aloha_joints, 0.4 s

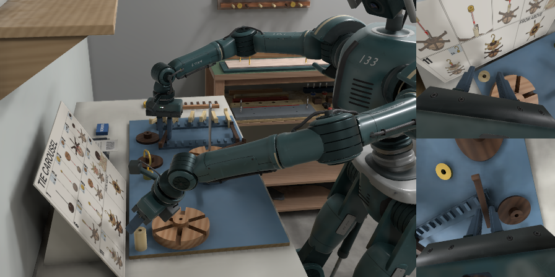R joints 80 51 -93 69 -92 78 -51, 543 -384 47, 0 0 -100, 93 -36 0, 17. L joints 92 24 -118 57 -57 34 -26, 686 132 87, 43 -41 -80, -70 -72 -1, 48. Torso joints 442. Base. Camera 759 1068 756, -22 -87 -44, -97 24 1
[1.607, 0.415, -2.061, 0.988, -0.993, 0.593, -0.447, 0.44, 1.402, 0.885, -1.631, 1.197, -1.606, 1.354, -0.882, 0.15, 0.442, 0.000, 0.000, 0.000]

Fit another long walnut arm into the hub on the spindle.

[1.607, 0.415, -2.061, 0.988, -0.993, 0.593, -0.447, 0.44, 1.403, 0.885, -1.630, 1.197, -1.606, 1.355, -0.882, 0.00, 0.442, 0.000, 0.000, 0.000]
